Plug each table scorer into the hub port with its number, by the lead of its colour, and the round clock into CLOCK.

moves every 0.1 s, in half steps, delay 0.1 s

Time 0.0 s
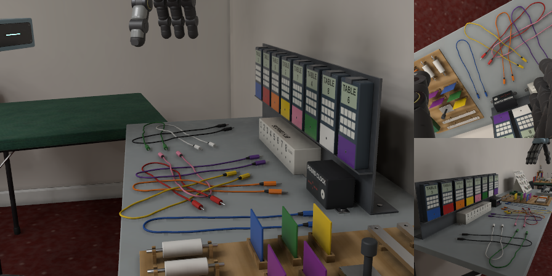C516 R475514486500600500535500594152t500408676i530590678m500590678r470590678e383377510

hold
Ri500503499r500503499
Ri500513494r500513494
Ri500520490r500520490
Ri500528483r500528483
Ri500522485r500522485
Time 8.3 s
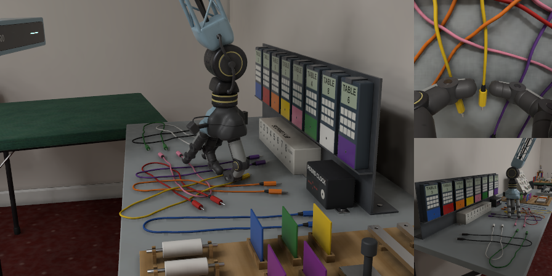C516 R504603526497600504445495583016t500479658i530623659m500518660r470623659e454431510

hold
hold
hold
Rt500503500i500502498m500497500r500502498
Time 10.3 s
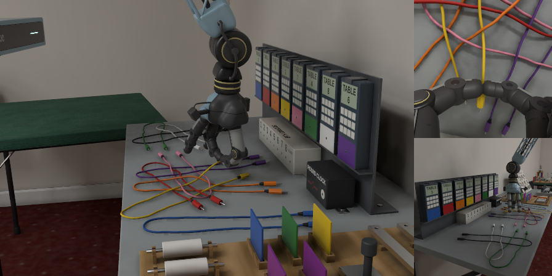C516 R504594525492599511445487582000t500488657i530607670m500508660r470607670e448428501

hold
hold
Rt500519487i500499500r500499500
hold
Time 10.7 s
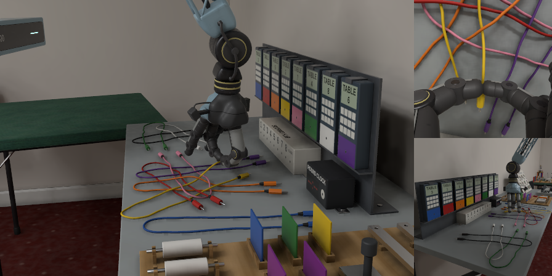C516 R504594525492599511445487582000t500488657i530602674m500508660r470602674e448428501

R500498500
R499486504502504500500i500498501r500498501
R501470513502508500500i500496502r500496502
R503464544504512501500
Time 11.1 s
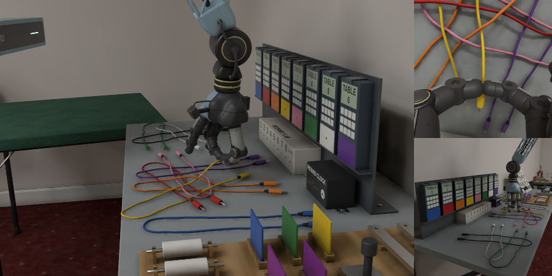C516 R504592526492599512447486583000t500489658i530601674m500508660r470601674e448427501

R506468585506516501500e507476542
R508482614507518504500e519486557
R511490623507518504500i500498501r500498500
R509496622508518502500
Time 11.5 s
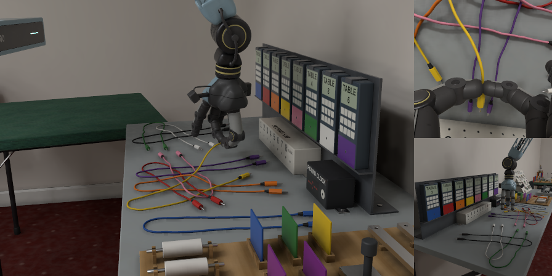C516 R505587544493598517457482588000t500489658i530598675m500508660r470598675e448422508

R509498622506518499500r500498501
R508498624506518501500
R510498625508518502500
R513500619508518500500
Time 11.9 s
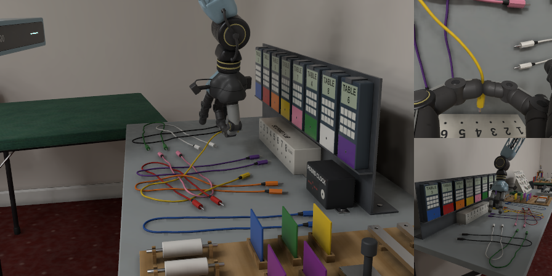C516 R507586570494598521469478592000t500489658i530597676m500508660r470596676e453422522

R519506614508518500500
R533522593506516499500
R547540565504512499500
R546544532504506499500
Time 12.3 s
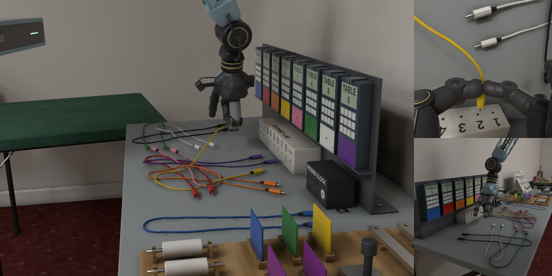C516 R513589591497596526481474595000t500489658i530597676m500508660r470595676e458426534

R538536514502504498500
R524520501t500517488m500472480
Rt500516489i500501499m500474481r500501499
hold
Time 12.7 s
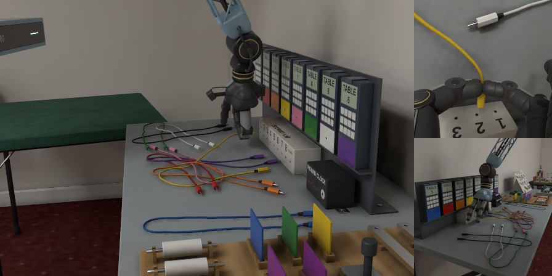C516 R520595595498596527483473595000t500488658i530597676m500508660r470595676e463436537

Rt500517488m500473480r500502499
hold
R504502499t500518487m500471478
R519508498i500499500r500499500
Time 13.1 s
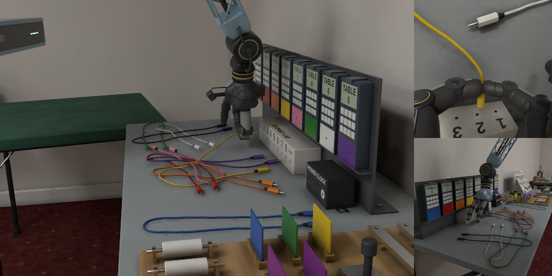C516 R520595594498596527483473595000t500488658i530597675m500508660r470597675e463436537

R527512500
R522510501t500519486i500498501m500470477r500498501
R514506503
R509506504
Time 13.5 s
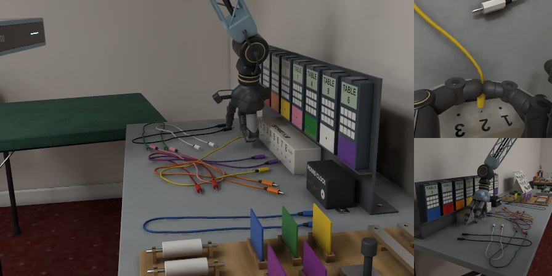C516 R524597594498596527483473595000t500488658i530596676m500508660r470596676e465439537

R509508504
R507504504
R508500502
R508498502t500517488m500473480
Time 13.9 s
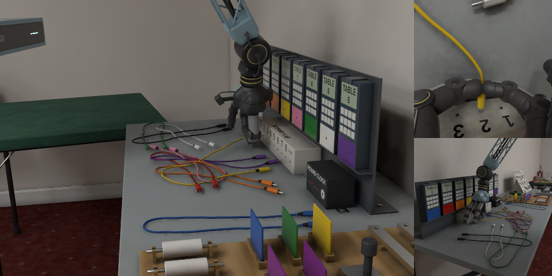C516 R525599595498596527483473595000t500488658i530595676m500508660r470595676e465441538

R510498502500502498500t500516490i500502499m500475483r500502499
R512496502t500514491i500503498m500477485r500503498
R512496502502502498500t500512492i500505498m500480487r500505497
Rt500511493i500506497m500483489r500506497
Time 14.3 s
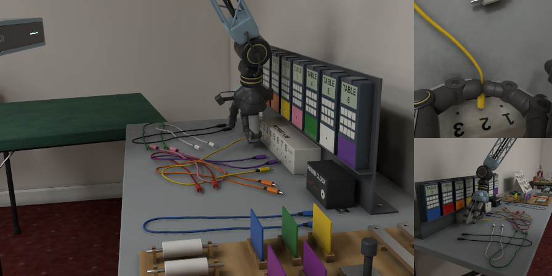C516 R526598595499596528483473595000t500488658i530597675m500508660r470597675e465441538

Ri500506497r500507497
Rt500510494i500506497m500484490r500506497
Rt500511493i500505497m500483489r500504498
R510498502t500510494m500485491r500503498
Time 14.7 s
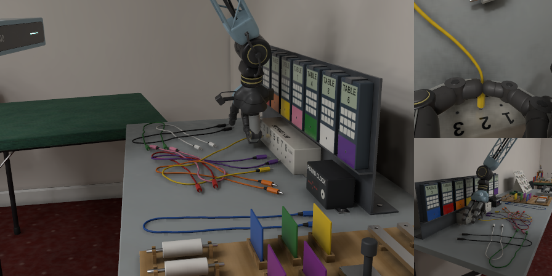C516 R526598595499596528484472595000t500488659i530605671m500508661r470605671e465441537

R514498503500494498500t500508495i500503498m500487492r500503498
R520496502500492498500t500509494i500503498m500486491r500503498
R526494503500492498500t500508495m500487492r500503498
R530492504501494496500t500506497i500503498m500491495r500503498
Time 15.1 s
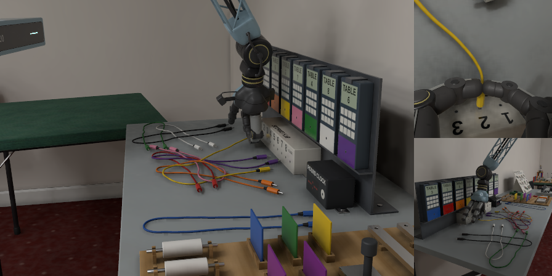C516 R526598595498596528480472594000t500488659i530608669m500508661r470608669e466442537

R532490505t500504498i500504497m500494497r500505497
R532490505499498496500i500506496r500506496
Rt500504497i500506496r500505496
Rt500505497m500493496
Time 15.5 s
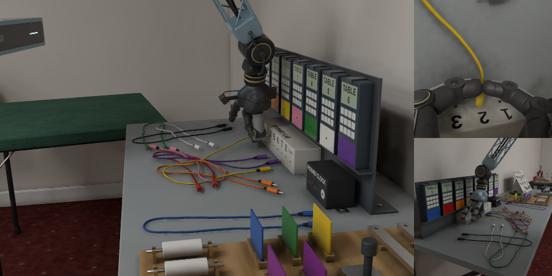C516 R528598596498596528478472594000t500487659i530613666m500508661r470613666e466443537

Rm500492496
Rt500506496i500500501m500491495r500501500
R518496502
R510498500t500507496i500498501m500490495r500498501
